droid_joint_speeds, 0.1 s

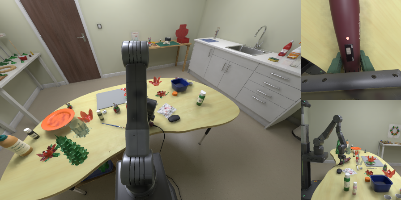R joints 10 47 107 19 23 -85, 433 -101 19, 8 12 -99, 84 -55 0, 40. Torso joints 448. Base. Camera -86 -18 738, 73 -15 -66, -20 -98 0

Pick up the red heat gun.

[0.01, -0.39, -0.02, -0.37, 0.40, 0.34, 1.00, -0.001, 0.000, 0.000, 0.00]
